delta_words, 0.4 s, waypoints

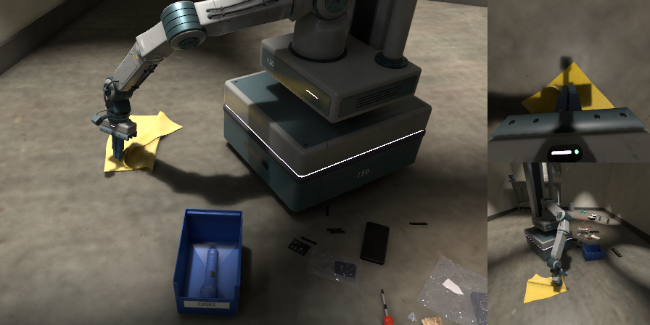R -371 956 1192, -10 98 -20, -88 1 48, 3. Camera 1000, 2 63 77, 100 -3 0

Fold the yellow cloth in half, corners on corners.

R right 0 tipaway 0 open 15
